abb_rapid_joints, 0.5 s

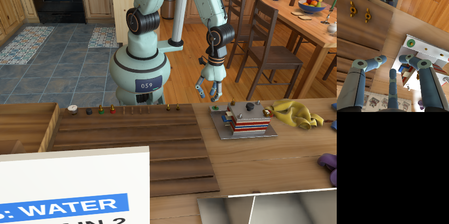R joints -21 19 117 -4 36 -41, 386 151 135, 0 1 -100, 43 91 1, 33, tips 0 -25 147, 22 12 147, -21 12 147. Torso joints 278. Base. Camera 1040 -329 681, -70 32 -63, 38 92 5
MoveAbsJ [-20.5,19.3,117.1,-3.9,36.2,-41.4], vmax, fine, tool0;
g_MoveTo 33.1;
Set_thumb [0.0,-24.8,146.9];
Set_index [21.7,11.7,146.5];
Set_middle [-20.8,12.3,146.5];
Set_torso [278.5];
Set_base [0.0,0.0,0.0];

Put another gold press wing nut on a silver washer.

MoveAbsJ [-9.4,17.0,137.6,-4.1,18.1,-59.1], vmax, fine, tool0;
Set_thumb [0.0,-25.2,147.0];
Set_index [22.1,11.4,146.4];
Set_middle [-21.2,12.5,145.9];
